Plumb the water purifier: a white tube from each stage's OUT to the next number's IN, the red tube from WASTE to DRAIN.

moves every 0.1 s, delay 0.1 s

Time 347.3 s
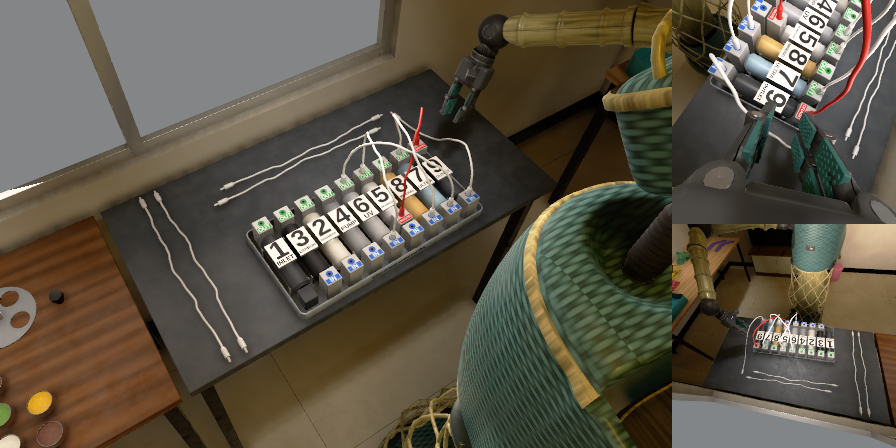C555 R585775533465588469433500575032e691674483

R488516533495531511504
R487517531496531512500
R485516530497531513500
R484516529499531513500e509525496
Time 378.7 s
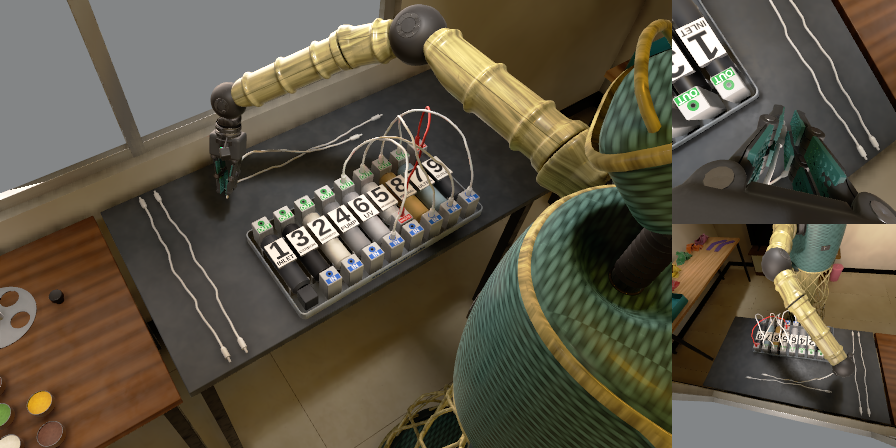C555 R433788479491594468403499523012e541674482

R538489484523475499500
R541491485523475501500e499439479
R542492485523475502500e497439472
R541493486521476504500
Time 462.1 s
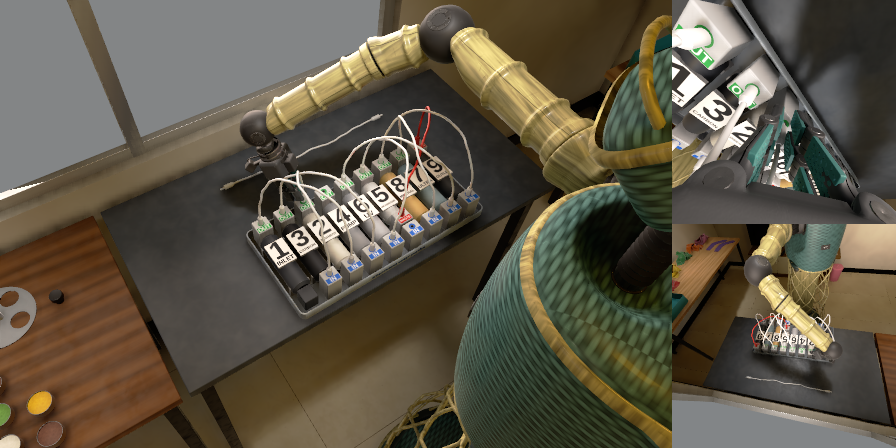C555 R476799481535593490530499596012e558684494

R500509499
R499510499
R499511499501500503500
R499512499
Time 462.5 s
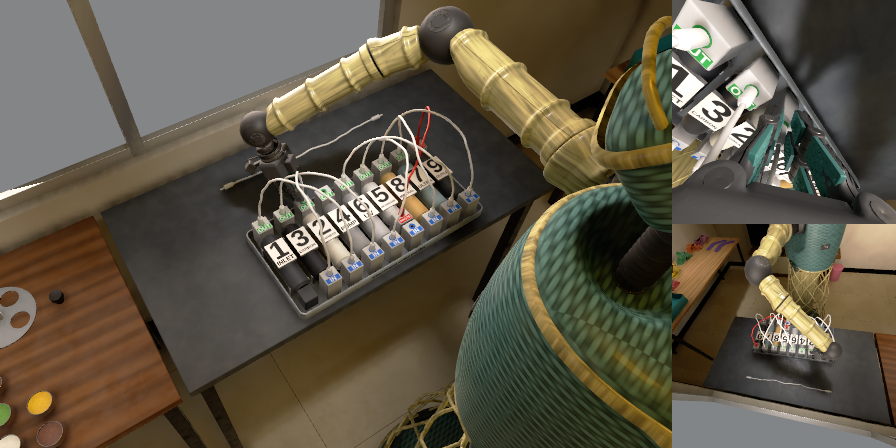C555 R476800482535593490530499596012e558685494

R500513499
R500515499
R500516499
R500517499
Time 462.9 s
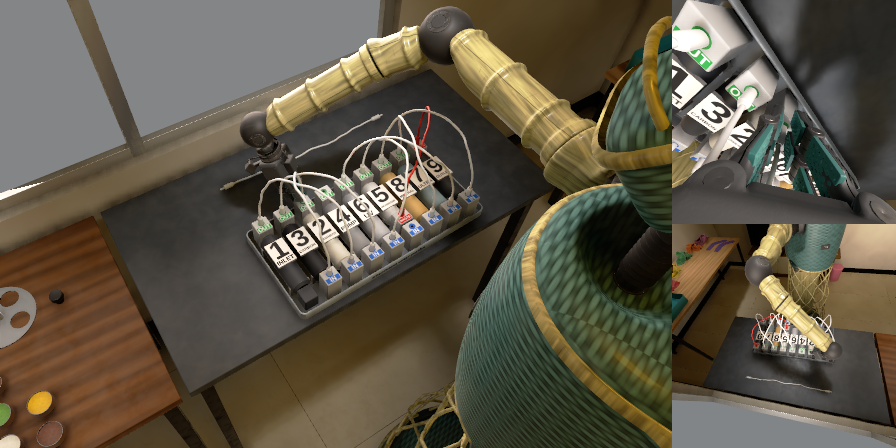C555 R476800482534593490529499596012e558685494

R500516499
R500516499
R500518499
R500519499
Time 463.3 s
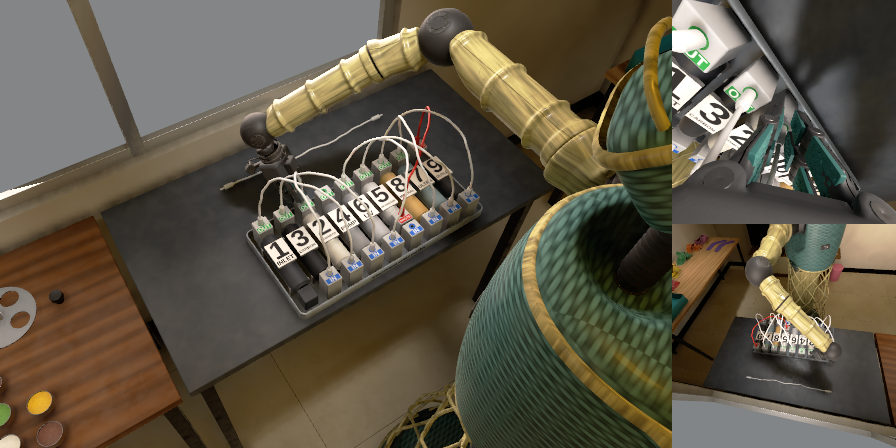C555 R476801482534593490529499596012e557685494

R498502501500500500500
hold
hold
hold
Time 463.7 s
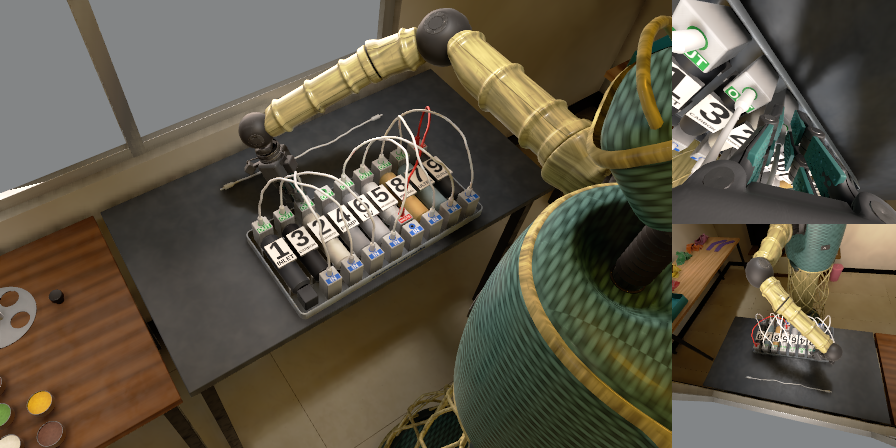C555 R476801482536593489529500596012e557685493

hold
hold
R498500500
R498499500
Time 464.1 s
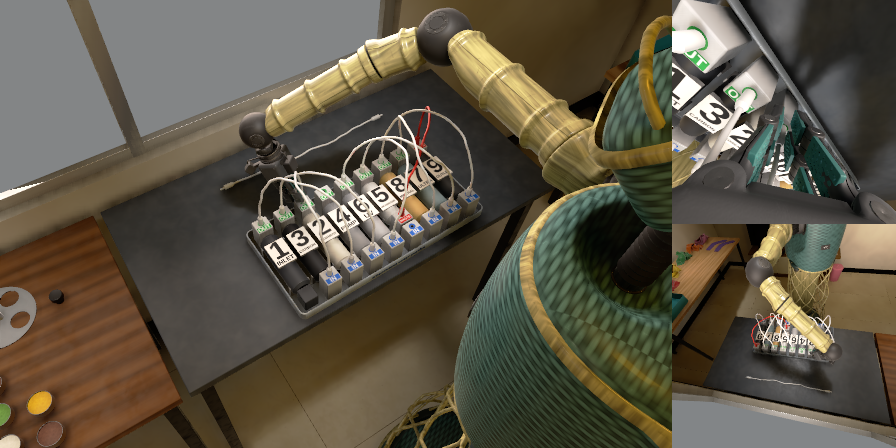C555 R476801482535593490529500596012e557685493

hold
hold
R500500500500500500500
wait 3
R500500499500500500514
hold
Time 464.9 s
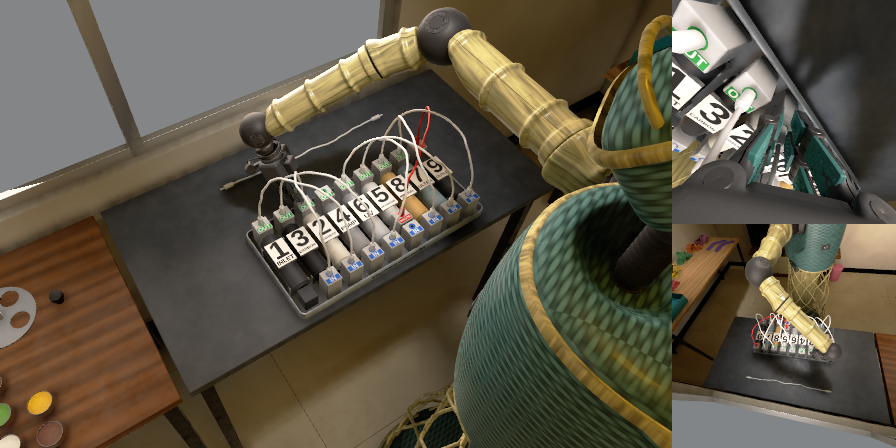C555 R476801482535593489530500596013e558685494

hold
hold
R499498500
R497495501
R494490502500500501500
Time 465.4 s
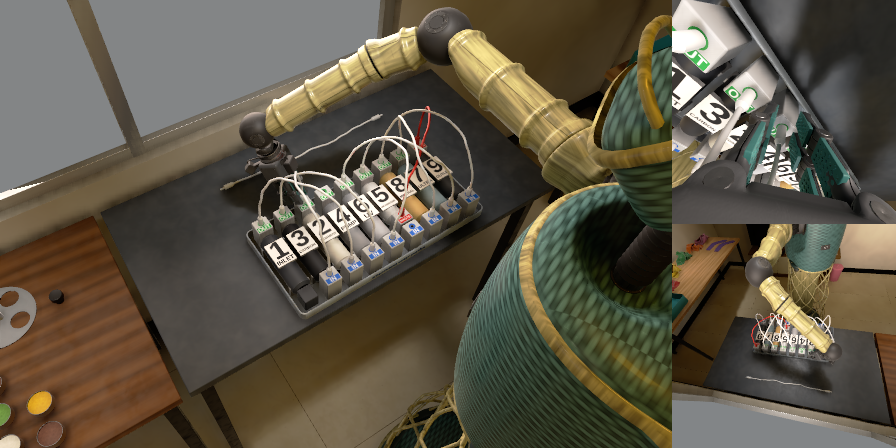C555 R476801482535593489530500596026e558685494

R490483503
R483476505501500502503
R474471507502500506500
R467469510503499511506
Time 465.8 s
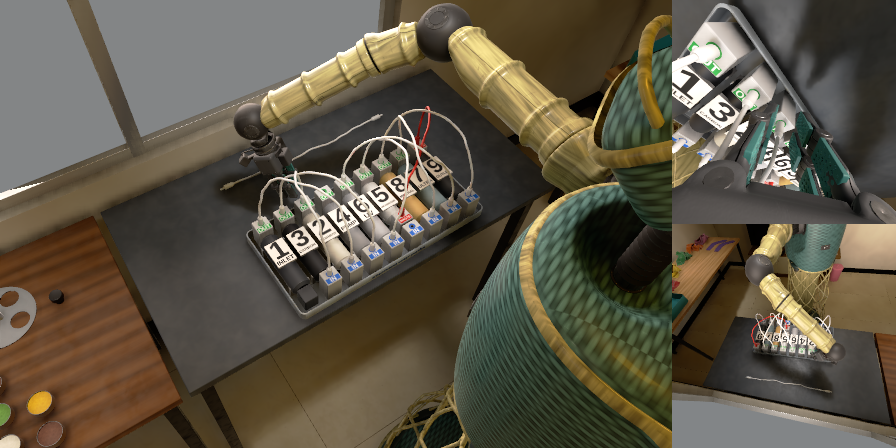C555 R471794484533594490530500596027e556682493

R462470513505499518500
R460475516507500525500
R461484516509500530500
R463494516510500533504
